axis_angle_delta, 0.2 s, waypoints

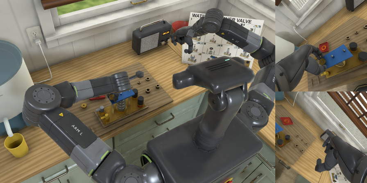R 458 -291 304, 0 0 -100, 98 21 0, 31, tips 16 15 107, 16 78 108, 6 44 74, -10 40 66, -21 39 60. L 467 56 150, 0 0 -100, -100 -7 0, 27, tips 16 -25 124, 23 -68 125, 6 -67 125, -10 -43 56, -22 -42 51. Base. Camera -178 337 994, 55 -36 -75, -50 -87 5

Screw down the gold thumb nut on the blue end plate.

right position: 0.0 -0.2 -0.1; rotation: 0.85 0.50 -0.16 0.1; gripper: 3.1; thumb: 0.0 0.1 0.0; index: 0.0 -0.1 0.0; middle: 0.0 0.0 0.0; ring: 0.0 0.0 -0.1; little: 0.0 0.0 0.0
left position: 0.1 -0.1 0.0; rotation: 0.02 -0.01 1.00 28.0; gripper: 2.0; thumb: -0.1 -0.5 0.0; index: 0.0 0.4 0.0; middle: 0.1 0.3 0.1; ring: 0.0 0.3 1.0; little: 0.1 0.3 0.9
base: 0.0 0.0 0.0
